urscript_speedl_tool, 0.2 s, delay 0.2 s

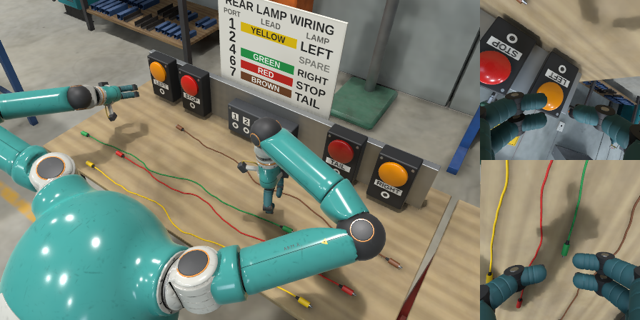R 86 801 668, 12 99 -4, 26 0 97, 26, tips 0 -22 129, 12 21 130, -12 21 130. L -387 771 1132, 37 48 80, -91 37 20, 26, tips 0 22 130, 12 -21 131, -12 -21 131. Base. Camera 930, 0 69 72, 100 0 0

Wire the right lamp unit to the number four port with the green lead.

speedl(in_tool([-0.041, 0.018, 0.060, 0.04, -0.16, 0.28]), a=5) # right
rq_move(203) # right
set_thumb([0.000, 0.000, 0.000]) # right
set_index([0.000, 0.000, 0.000]) # right
set_middle([0.000, 0.000, 0.000]) # right
speedl(in_tool([-0.013, 0.151, 0.002, -0.79, 0.19, -0.60]), a=5) # left
rq_move(203) # left
set_thumb([0.000, 0.000, 0.000]) # left
set_index([0.000, 0.000, 0.000]) # left
set_middle([0.000, 0.000, 0.000]) # left
set_base([0.000, 0.000, 0.00])
